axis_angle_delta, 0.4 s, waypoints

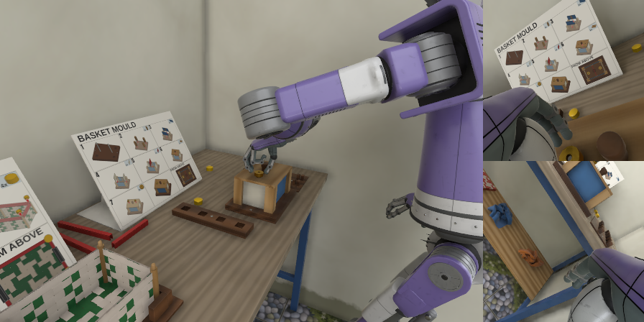R 96 -201 769, 31 -18 -93, 80 58 15, 96, tips 15 -12 123, 21 106 124, 4 106 125, -13 107 122. L 428 214 946, 8 6 -99, -70 -71 -10, 34, tips 15 -22 124, 24 -71 125, 6 -71 126, -10 -40 66. Base. Camera -193 823 1303, 71 -61 -36, -64 -77 4

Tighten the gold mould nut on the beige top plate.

right position: 0.0 0.0 0.0; thumb: 0.0 0.0 0.0; index: 0.0 0.0 0.0; ring: 0.0 0.0 0.0
left position: -0.1 0.0 -0.8; rotation: 0.07 0.03 1.00 12.0; gripper: 3.3; thumb: -0.1 0.0 0.0; middle: 0.0 0.0 0.0; ring: 0.0 0.0 0.0
base: 0.0 0.0 0.0
